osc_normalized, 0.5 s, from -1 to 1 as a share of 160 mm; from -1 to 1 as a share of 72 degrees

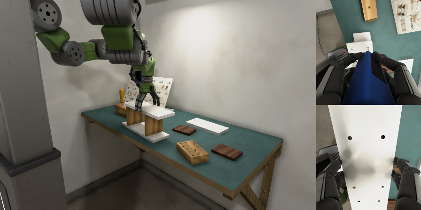R 578 128 161, 0 0 -100, 98 -22 0, 113, tips 19 -67 148, 18 63 148, -18 63 148, -18 -66 147. L 644 255 296, 0 -2 -100, 94 -34 1, 18, tips 21 15 144, 18 -18 145, -18 -17 145, -18 17 145. Base. Camera -273 -617 503, 75 59 -28, 62 -79 0

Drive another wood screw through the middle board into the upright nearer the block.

[0.000, 0.000, 0.000, 0.000, 0.000, 0.000, -0.56, -0.006, -0.006, 0.000, 0.000, 0.000, 0.000, 0.000, 0.000, 0.000, 0.000, 0.006, 0.000, -0.002, -0.004, -0.010, 0.000, 0.000, 0.000, 0.96, 0.000, 0.000, 0.000, 0.000, 0.000, 0.000, 0.000, 0.000, 0.000, 0.000, 0.000, 0.000, 0.000, 0.000, 0.000]
